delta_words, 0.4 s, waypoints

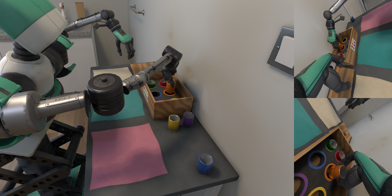R 125 430 771, 33 94 9, -27 0 96, 38, tips 14 19 124, 24 71 125, 6 73 125, -10 43 56, -22 42 51. L -116 347 930, 6 99 9, -80 0 59, 54, tips 15 -12 124, 24 -81 125, 6 -81 125, -10 -41 66, -21 -40 59. Base. Camera 1312, 1 56 83, 100 -2 0

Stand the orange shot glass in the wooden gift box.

R down 13 away 2 close 15t500518496i499491498m500489497r500500500l500500500 L right 0 open 1t500501500i500500500m500500500r500500500l500500499
